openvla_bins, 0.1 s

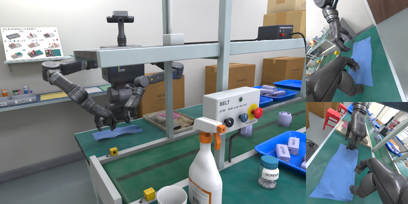R -240 134 1073, 5 94 33, 98 -11 18, 43, tips 15 18 124, 23 76 125, 6 76 125, -10 40 66, -22 40 59. L -121 99 1198, 9 96 27, 58 -27 77, 48, tips 15 -15 124, 24 -78 126, 6 -78 125, -10 -41 65, -22 -39 59. Base. Camera 461, -5 -96 -27

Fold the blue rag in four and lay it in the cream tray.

134 128 127 129 122 126 115 128 128 128 128 128 128 128 128 128 128 128 128 128 128 128 126 127 130 126 137 131 129 128 128 128 128 128 128 128 128 128 128 128 128 128 128 128 128 128 128
